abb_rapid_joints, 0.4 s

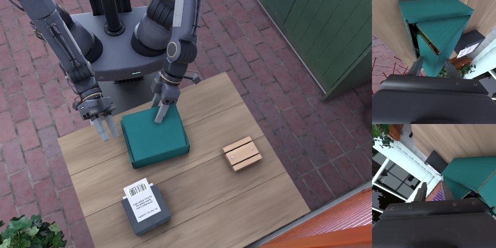R joints -45 33 -27 134 7 -49 -53, 502 -46 127, 91 28 -30, -41 60 -68, 36. L joints -35 10 -29 121 24 24 -107, 452 109 135, 45 -44 -78, 89 12 45, 56. Torso joints 416. Base. Camera 901 82 1073, -39 11 -92, 19 98 4
T_ROB_R: MoveAbsJ [-45.3,32.8,-26.9,133.7,7.2,-49.3,-53.5], vmax, fine, tool0;
T_ROB_R: g_MoveTo 36.1;
T_ROB_L: MoveAbsJ [-34.8,10.1,-28.8,120.7,24.4,24.0,-106.5], vmax, fine, tool0;
T_ROB_L: g_MoveTo 56.2;
Set_torso [416.1];
Set_base [0.0,0.0,0.0];

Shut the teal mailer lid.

T_ROB_R: MoveAbsJ [-31.9,39.9,-28.1,119.6,-27.8,-49.4,-57.8], vmax, fine, tool0;
T_ROB_L: MoveAbsJ [-31.5,10.0,-25.0,125.5,31.3,16.3,-115.7], vmax, fine, tool0;
T_ROB_L: g_MoveTo 64.1;
Set_base [-0.1,-0.1,0.0];
